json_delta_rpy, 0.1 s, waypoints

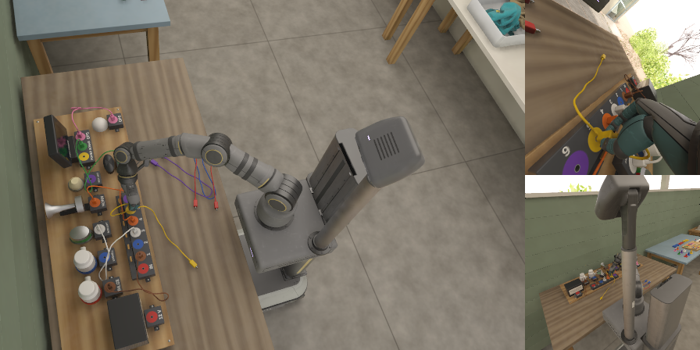R 541 -165 69, 22 2 -98, -8 100 0, 3, tips 11 28 104, 13 50 105, 5 38 53. Base. Camera 539 504 1556, -29 -40 -87, -93 31 17

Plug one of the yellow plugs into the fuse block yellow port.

{"arm": {"position": {"x": -0.9, "y": -0.5, "z": -2.0}, "rotation": {"roll": 0.1, "pitch": -0.5, "yaw": 0.0}, "grip": 0.00, "thumb": {"thumb_x": 3.9, "thumb_y": 15.5, "thumb_z": -5.3}, "index": {"index_x": 2.9, "index_y": -14.3, "index_z": -5.5}}, "base": {"forward": 0.2, "left": 0.4, "turn_left": 0.0}}
